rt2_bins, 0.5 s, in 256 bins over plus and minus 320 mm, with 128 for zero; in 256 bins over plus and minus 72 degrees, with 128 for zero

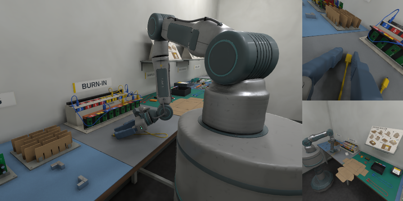R 520 -43 820, 74 54 -40, 62 -78 9, 28. Base. Camera -19 468 1177, 54 -80 -27, -83 -56 0

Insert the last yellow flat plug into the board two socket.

0 128 129 128 128 128 128 255 128 128 128
